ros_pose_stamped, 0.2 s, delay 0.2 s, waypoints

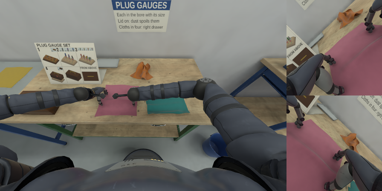R 509 70 914, 1 0 -100, 99 10 1, 80, tips 16 -3 124, 23 90 125, 6 94 125, -10 40 66, -21 40 60. L 510 290 914, 1 0 -100, -99 11 -1, 79, tips 16 2 124, 24 -90 125, 6 -94 125, -10 -40 66, -21 -39 60. Base. Head 0 54. Camera 122 0 1493, 58 0 -81, 0 -100 0
right_pose: {position: {x: 0.5086, y: 0.0704, z: 0.9144}, orientation: {x: 0.669, y: 0.743, z: 0.004, w: 0.004}}
right_gripper: {position: 0.0796}
right_thumb: {thumb_x: 0.0157, thumb_y: -0.0027, thumb_z: 0.1236}
right_index: {index_x: 0.0234, index_y: 0.0901, index_z: 0.1254}
right_middle: {middle_x: 0.0058, middle_y: 0.0937, middle_z: 0.1248}
right_ring: {ring_x: -0.0098, ring_y: 0.0400, ring_z: 0.0659}
right_little: {little_x: -0.0211, little_y: 0.0395, little_z: 0.0596}
left_pose: {position: {x: 0.5105, y: 0.2895, z: 0.9145}, orientation: {x: -0.668, y: 0.744, z: -0.005, w: 0.005}}
left_gripper: {position: 0.0785}
left_thumb: {thumb_x: 0.0161, thumb_y: 0.0017, thumb_z: 0.1237}
left_index: {index_x: 0.0238, index_y: -0.0900, index_z: 0.1254}
left_middle: {middle_x: 0.0063, middle_y: -0.0936, middle_z: 0.1249}
left_ring: {ring_x: -0.0100, ring_y: -0.0398, ring_z: 0.0658}
left_little: {little_x: -0.0212, little_y: -0.0389, little_z: 0.0597}
base: {forward: 0.0000, left: 0.0000, turn_left: 0.000}
head: {pan: 0.002, tilt: 0.949}

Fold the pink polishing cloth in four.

right_pose: {position: {x: 0.5117, y: 0.0705, z: 0.9113}, orientation: {x: 0.673, y: 0.739, z: 0.003, w: 0.003}}
right_gripper: {position: 0.0887}
right_thumb: {thumb_x: 0.0158, thumb_y: -0.0077, thumb_z: 0.1236}
right_index: {index_x: 0.0234, index_y: 0.0951, index_z: 0.1254}
right_middle: {middle_x: 0.0068, middle_y: 0.1007, middle_z: 0.1248}
right_ring: {ring_x: -0.0098, ring_y: 0.0399, ring_z: 0.0658}
right_little: {little_x: -0.0208, little_y: 0.0395, little_z: 0.0597}
left_pose: {position: {x: 0.5136, y: 0.2897, z: 0.9123}, orientation: {x: -0.673, y: 0.740, z: -0.004, w: 0.003}}
left_gripper: {position: 0.0885}
left_thumb: {thumb_x: 0.0151, thumb_y: 0.0077, thumb_z: 0.1237}
left_index: {index_x: 0.0238, index_y: -0.0950, index_z: 0.1253}
left_middle: {middle_x: 0.0063, middle_y: -0.1016, middle_z: 0.1249}
left_ring: {ring_x: -0.0100, ring_y: -0.0398, ring_z: 0.0656}
left_little: {little_x: -0.0209, little_y: -0.0388, little_z: 0.0598}
base: {forward: 0.0002, left: 0.0000, turn_left: 0.000}
